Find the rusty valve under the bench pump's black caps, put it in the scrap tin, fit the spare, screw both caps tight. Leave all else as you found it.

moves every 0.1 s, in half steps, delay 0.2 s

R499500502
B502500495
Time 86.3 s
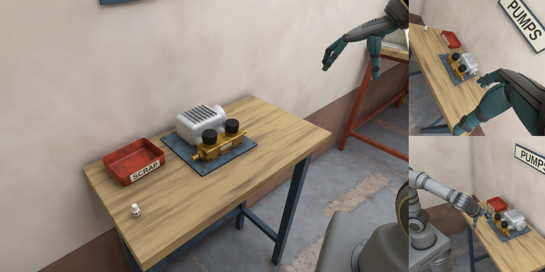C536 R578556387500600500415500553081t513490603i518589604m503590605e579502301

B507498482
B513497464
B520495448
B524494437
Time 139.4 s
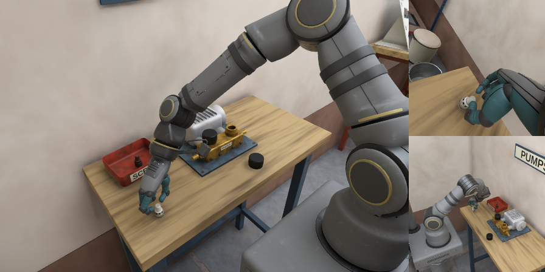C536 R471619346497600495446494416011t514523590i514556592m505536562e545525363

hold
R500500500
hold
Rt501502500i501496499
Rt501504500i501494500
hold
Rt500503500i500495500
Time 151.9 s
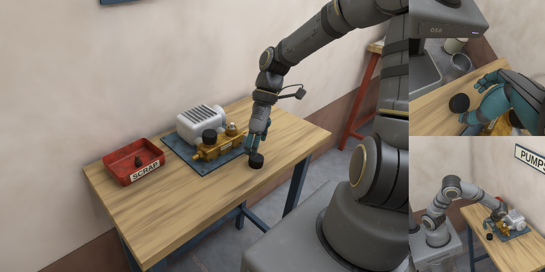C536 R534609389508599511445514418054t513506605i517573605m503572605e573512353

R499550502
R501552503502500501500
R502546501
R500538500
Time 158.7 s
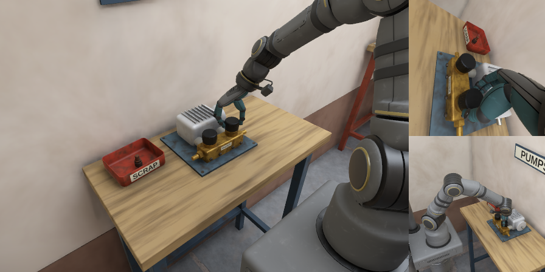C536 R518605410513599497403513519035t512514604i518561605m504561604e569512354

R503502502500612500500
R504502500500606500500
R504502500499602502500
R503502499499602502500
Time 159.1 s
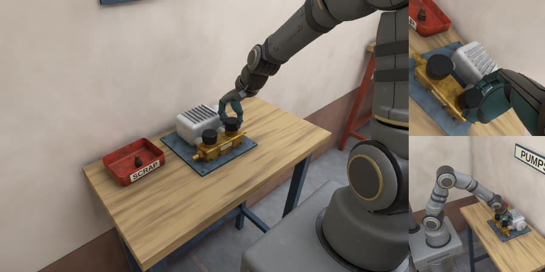C536 R518605410509599489439514578035t512514604i518562605m504561605e562507343

R503502499500608500500t503514498i499490498m500495500
R503502499501616498500
R504502500501628498500
R504502500501638498500
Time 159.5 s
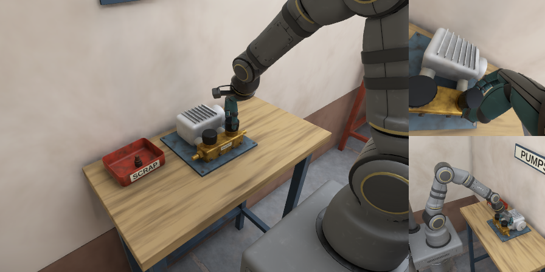C536 R518605410500599485495515599035t512515604i518562605m504562605e552506337

R503502499500646500500
R502502497500648500500
R500502496500648500500
R500502496498646499500
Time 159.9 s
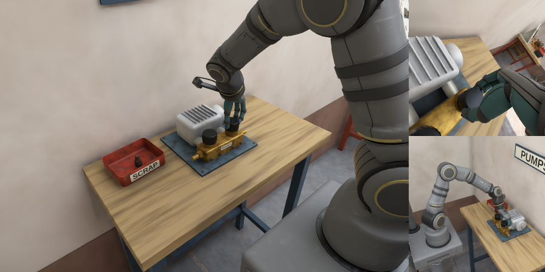C536 R519605410490599490568514572035t513514604i518562605m503561605e540511335

R498502496497646501500
R498502496497646501500
R497502498499646502500
R497502498499646502500
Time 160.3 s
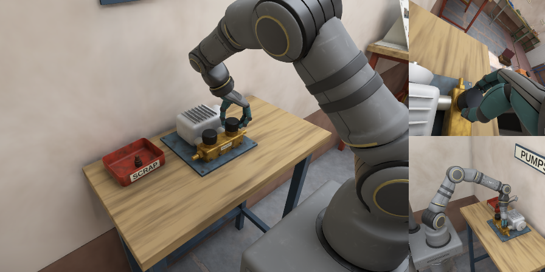C536 R519605410486599501599514496035t513514604i518562605m503561605e529520342

R496502500499646502500
R496502500499642502500
R496502502499604502500
hold
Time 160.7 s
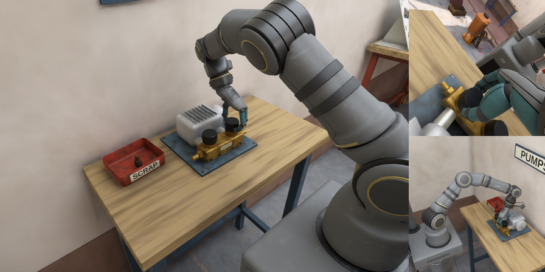C536 R519605410491599512561515422035t514514604i518562605m503561605e526529351

R498502503499520502500
hold
hold
R501500503500500500500
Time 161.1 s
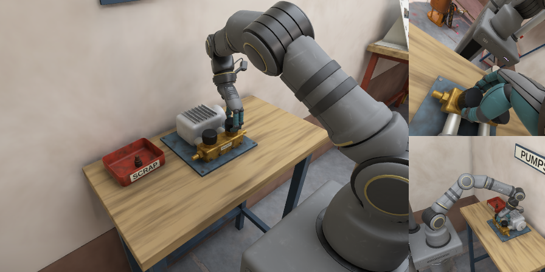C536 R519605410495599513531514406035t514514604i518562605m503562605e527531355

hold
hold
hold
R502500501500500500500
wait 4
R499500502502496501500t500507499i499495499m500497499
R498502503502492501500t501500500i500499500m500499500
R498502503502480501500t500499500i500501500m500501500
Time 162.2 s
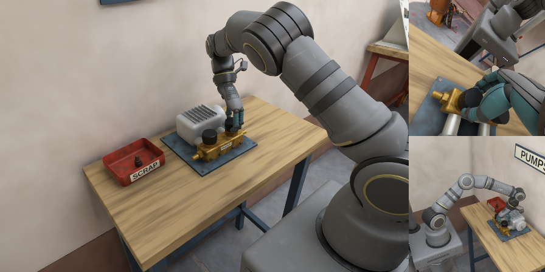C536 R519605410496599513531514406035t514514604i518562605m503561605e527531355

R499502502502464501500t500498500i500501500m500502500
R501502503502428501500t500498500i500502500m500502500
R501502503500392500500t500497500i500502500m500503500
R502500504501366498500i500502500
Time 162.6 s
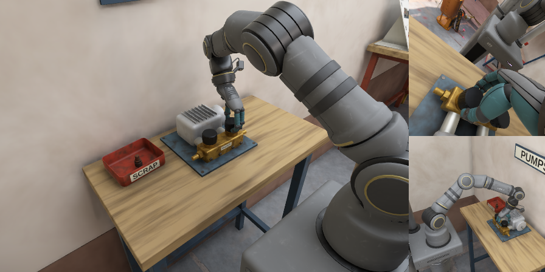C536 R518605410493599513544515411039t514512604i518565605m503564606e527531355

R501498503501358498500
R501498503501356498500
R501498503501356498500m500501500
R501498503500356500500t499500500m500502500
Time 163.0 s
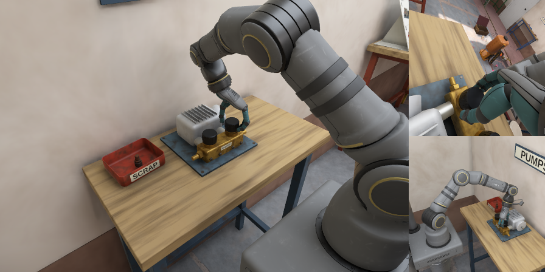C536 R518605410486599505593515467044t514510605i518567605m503566606e526526348

R501498503500356500500t499501500
R499498502500356500500
R499498502502356501500
R497500501502356501500
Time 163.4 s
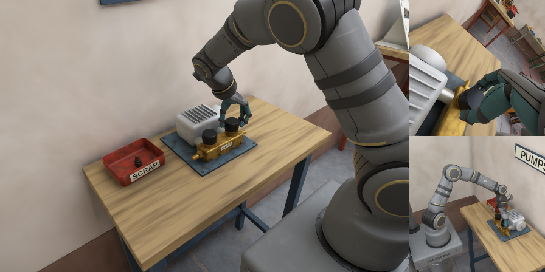C536 R519605410487599493586515549045t513510605i518567605m503568606e532516338

R499500502502358501500
R499498502502370501500
R499498502502384501500
R499498502502396501500
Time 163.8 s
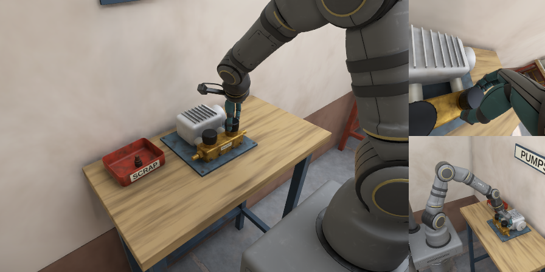C536 R518605410497599486519515597045t513511605i518567605m503568606e544508335

R499500502502402501500
R499498502502402501500
R499498502500400500500
R497496501500390500500
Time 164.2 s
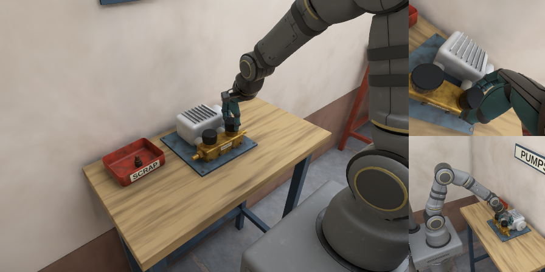C536 R519605410506599487458514590045t513511605i518567605m503568606e555506338

R497498501499378502500
R497498501501366503500
R497498501501360503500
R498498499501356503500
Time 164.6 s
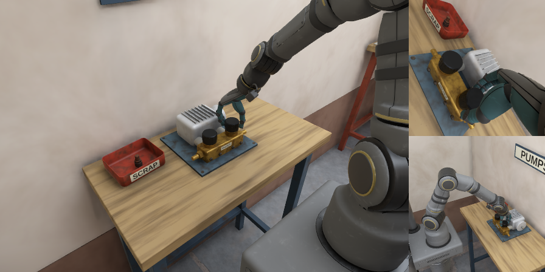C536 R519605410513599494412515545045t513511605i518567605m503568606e564508346

R501500498500356500500
R503500499500354500500
R503500499500356500500
R503500499500356500500
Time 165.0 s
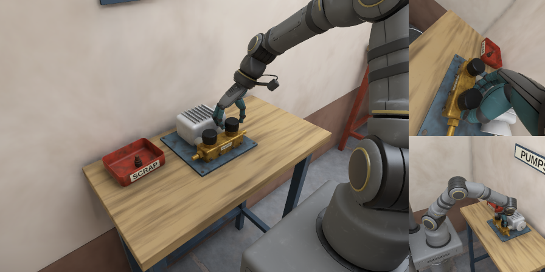C536 R518605410512599506408514463045t513511605i518567605m503568606e569515359

R504500498501356498500
R503500499501356498500
R503500499501356498500
R503500499501356498500
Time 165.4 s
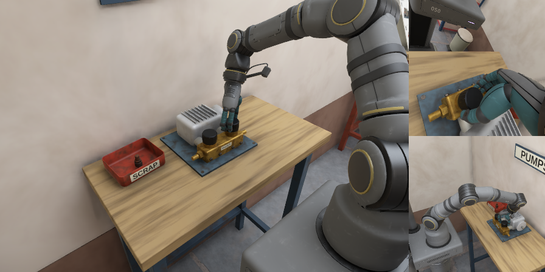C536 R518605410503599514468514406045t513511605i518567605m503568606e565526369

R503498499501362498500
R500498500501400498500
R500498500500446500500
R500500500500482500500
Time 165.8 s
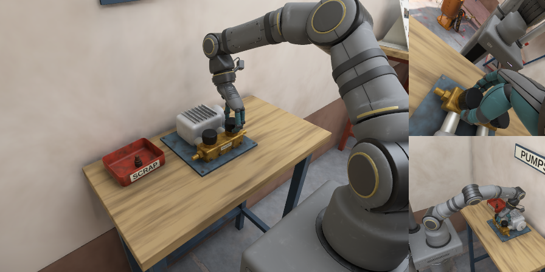C536 R519605410492599512549515414045t513511605i518567605m503568606e558530372

hold
hold
R500500500500506500500t500502500i500498500m500497500
R500498500500514500500t500505500i500495500m500494500
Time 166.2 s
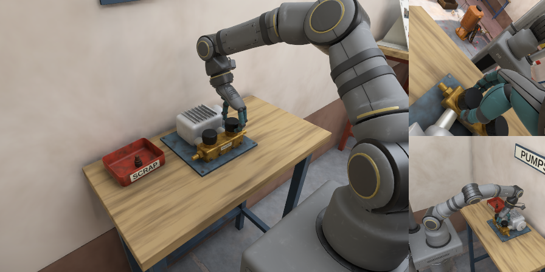C536 R518605410491599511561514422045t513511605i518567605m503568606e557530371

R500498500500528500500
R500500500500546500500t500505500i500498500m500494500
R499500502500580500500t500499500i500501500m500494500
R499500502500612500500t501504499i500497499m500498499
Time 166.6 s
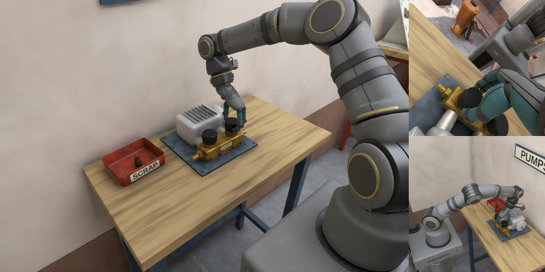C536 R518604410492599512553514417038t513514605i518565605m503563606e557530371

R499500502499634502500t501510498i500493499m500498498
R499500502499642502500t502515498i500491499m501496498
R499500502499644502500
R499498502497644501500i499491499m500494499
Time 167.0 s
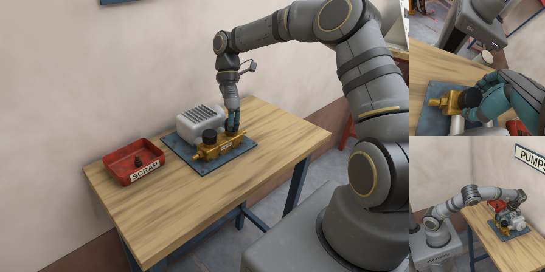C536 R518605410501599515492515401036t512515604i518564605m503563605e561529371

R499500502497644501500
R499500502499644502500
R499500502500646500500
R501500503500646500500
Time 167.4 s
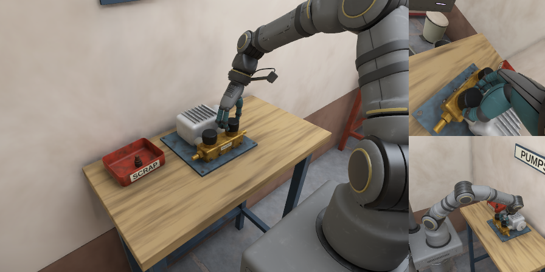C536 R518605410511599508421514441035t512515605i518563605m503562605e568521365

R501500503499644502500
R501500503499642502500
R502500501500632500500
R502500501500622500500
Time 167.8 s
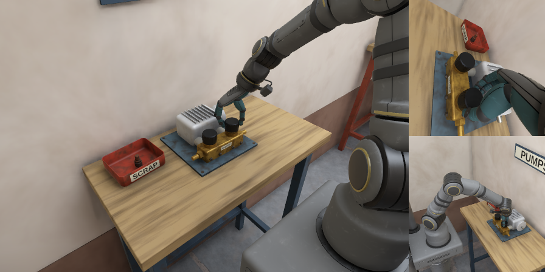C536 R518605410513599497403514522035t512515605i518563605m503562605e568512353

R503500499500612500500
R503500499500604500500
R501500498500598500500
R500500500500600500500
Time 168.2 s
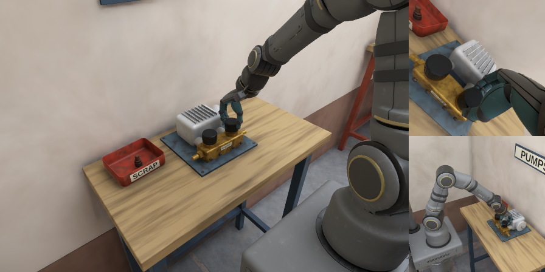C536 R519605410508599488443514581035t512515605i518563605m503562605e561507342

R500500500501606498500
R500500500499616497500
R502500501499626497500t504513497
R503500499499636497500
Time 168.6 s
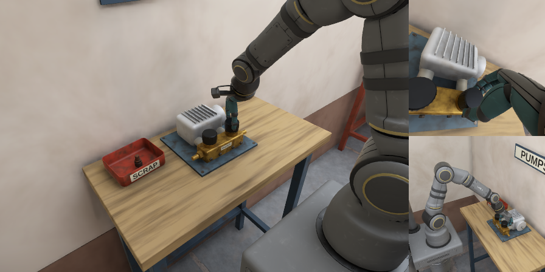C536 R519605410498599485499515599035t512516605i517564605m503562605e551506336

R501500498499642497500
R501500498499644497500
R498500499499644497500
R498500499499642497500
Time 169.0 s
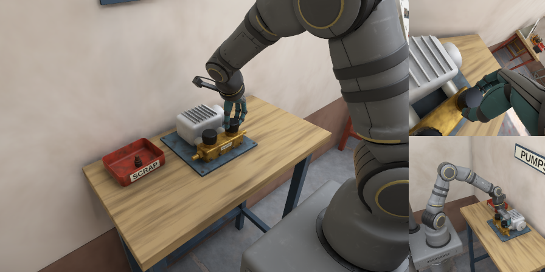C536 R519605410488599490571515569035t513515604i517563605m503562605e539511335

R498500499498642499500
R498500499497642501500
R498500499497644501500
R498500499497644501500
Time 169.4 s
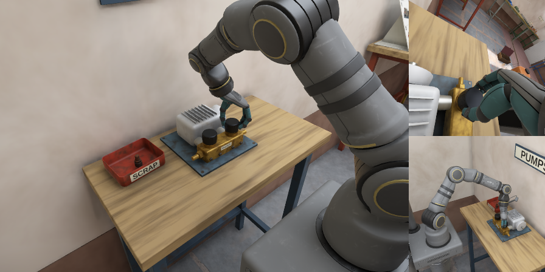C536 R519605410485599502599515493035t513515604i517564605m503562605e528521341

R498500499497644501500
R497500501497636501500
R499500502497596501500
R499500502497550501500
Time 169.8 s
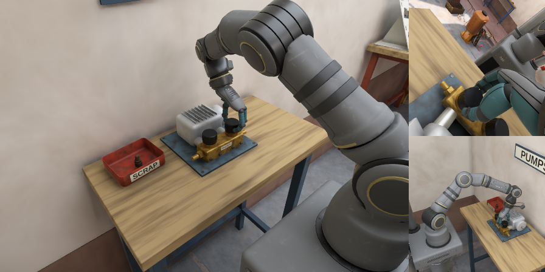C536 R519605410491599512559515421035t513515604i517564605m503562605e526529351

hold
hold
hold
R502500501500496500500t500507499i500495499m500498499
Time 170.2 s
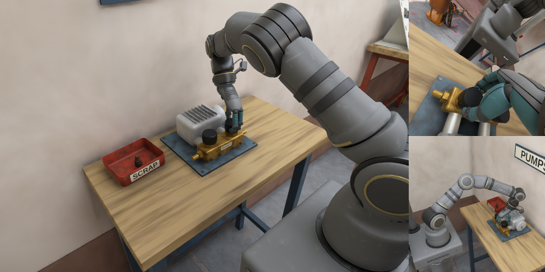C536 R518605410495599513531514406035t514515604i517564605m503562605e527531355

R502500501500490500500t499500500i500499500m500499500
R502500501502480501500t500499500i500501500m500501500
R502500501502464501500t500498500i500502500m500502500
R502500501502428501500t500498500i500502500m500503500
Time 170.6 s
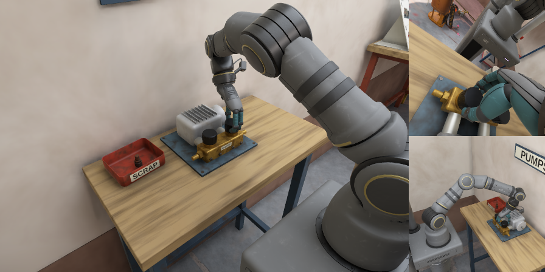C536 R518605410495599513534514407037t514514604i517565605m503563605e527531355

R503500502500392500500t500497500i500502500m500503500
R501498503501366498500i500502500
R501498503501358498500m500503500
R501498503501356498500t499499500
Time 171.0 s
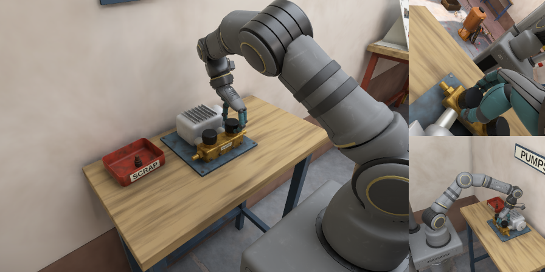C536 R519605410489599510571515431042t514512604i517567605m503566605e526530352

R501500503501356498500t499500500m501501500
R501500503501354498500
R501498503500354500500
R501498503500356500500i500499500
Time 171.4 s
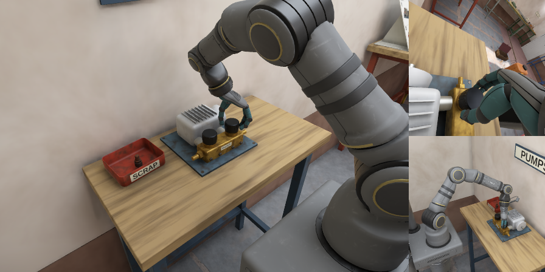C536 R519605410486599499599515509045t513511604i517568605m503568605e527522342

R499498502502356501500
R497500501502356501500
R497500501502358501500
R497500501502370501500
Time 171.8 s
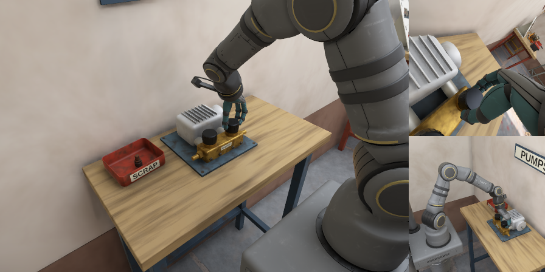C536 R519605410491599488557514581044t513511604i517568605m504568605e537512335

R499500502502386501500
R499498502502396501500
R501498503500402500500
R501498503500402500500
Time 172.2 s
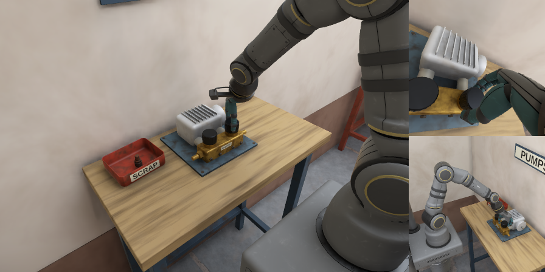C536 R518606410501599486485514598044t513511604i517567605m504568605e550507336

R499498502500400500500
R497498501502390501500
R496498500501378503500
R496498500501366503500
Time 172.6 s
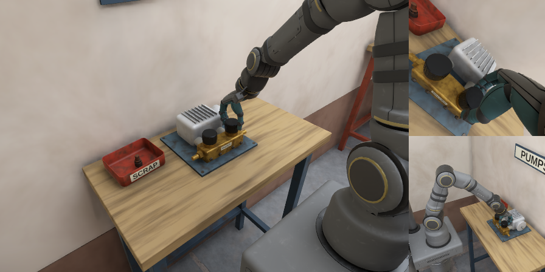C536 R519605410510599490434515574044t513511604i517568605m504568605e560506342

R497498501499360502500
R500498500499356502500
R503500499500354500500
R503500499500354500500
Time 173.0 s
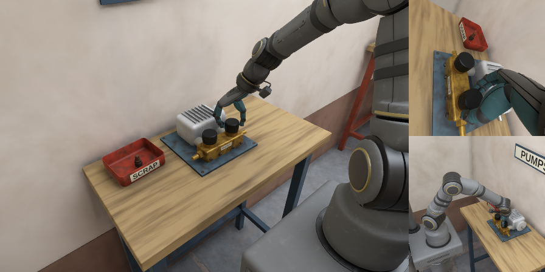C536 R518605410514599500401514505044t513511604i517567605m504568605e568511352

R503502499500356500500
R501500498500356500500
R504502498500356500500
R503500499501356498500
